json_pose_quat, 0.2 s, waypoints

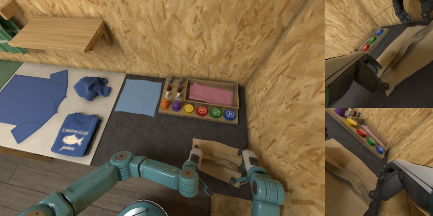R 674 -168 57, 5 0 -100, 93 35 5, 48, tips 15 16 124, 21 78 125, 4 79 125. L 563 0 31, 7 3 -100, -96 -28 -7, 48, tips 15 -15 125, 21 -79 125, 4 -78 126. Base. Camera 401 13 781, 34 33 -88, 61 -79 -6
{"right": {"position": [0.674, -0.168, 0.057], "rotation": [0.021, 0.568, 0.822, 0.015], "gripper": 0.048, "thumb": [0.015, 0.016, 0.124], "index": [0.021, 0.078, 0.125], "middle": [0.004, 0.079, 0.125]}, "left": {"position": [0.563, 0.000, 0.031], "rotation": [0.031, -0.801, 0.598, -0.018], "gripper": 0.048, "thumb": [0.015, -0.015, 0.125], "index": [0.021, -0.079, 0.125], "middle": [0.004, -0.078, 0.126]}, "base": [0.000, 0.000, 0.000]}

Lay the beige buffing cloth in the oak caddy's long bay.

{"right": {"position": [0.675, -0.168, 0.057]}, "left": {"position": [0.565, 0.001, 0.041], "rotation": [0.028, -0.801, 0.598, -0.016], "gripper": 0.049, "middle": [0.004, -0.079, 0.125]}}
